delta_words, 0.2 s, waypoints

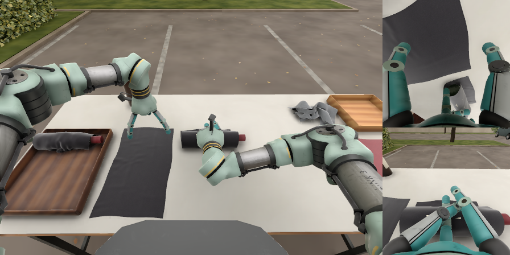R 62 477 498, -2 21 98, 87 48 -9, 30, tips 0 34 129, 13 12 156, -16 8 156. L -166 497 502, 0 100 0, -18 0 98, 142, tips 0 82 146, 71 -41 147, -71 -41 147. Base. Head 0 45. Camera 1396, 0 71 70, 100 0 0

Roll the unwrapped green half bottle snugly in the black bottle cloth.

R down 14 near 12 tipaway 0 close 1i501500500m499500500 L right 0t500500500i500500500m500499500 B500500500 E500500
